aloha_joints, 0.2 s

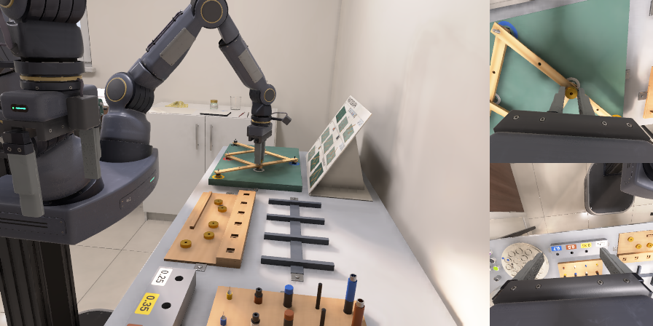R joints 16 -10 -15 113 -21 67 -25, 268 -421 255, 0 0 -100, 0 100 0, 110. L joints -13 45 -50 101 23 39 125, 442 365 63, 0 1 -100, -24 -97 -1, 24. Torso joints 531. Base. Camera 543 -799 430, -12 94 -31, 99 14 4
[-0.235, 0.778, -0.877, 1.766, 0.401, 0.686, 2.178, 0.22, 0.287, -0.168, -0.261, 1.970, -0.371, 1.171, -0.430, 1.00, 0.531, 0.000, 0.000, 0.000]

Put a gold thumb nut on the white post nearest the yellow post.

[-0.228, 0.784, -0.872, 1.765, 0.406, 0.679, 2.175, 0.00, 0.287, -0.168, -0.261, 1.970, -0.371, 1.171, -0.430, 1.00, 0.531, 0.000, 0.000, 0.000]
